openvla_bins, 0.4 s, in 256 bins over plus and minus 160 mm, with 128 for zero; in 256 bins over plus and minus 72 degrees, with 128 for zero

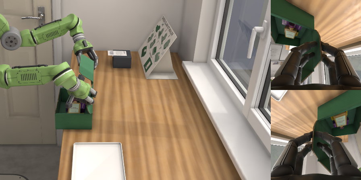R -195 37 1572, 29 38 88, -90 -22 38, 0, tips 18 -9 146, 18 4 145, -18 9 146, -18 -5 145. L -218 -105 1837, 38 92 -13, 81 -26 52, 0, tips 18 12 147, 18 -4 146, -18 -10 147, -18 6 146. Base. Camera 954, 7 -88 -47

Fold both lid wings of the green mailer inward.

136 125 136 127 163 147 0 128 129 126 128 126 127 128 126 126 128 130 125 138 134 120 129 94 110 0 128 116 121 128 144 117 128 143 117 128 112 116 128 128 128
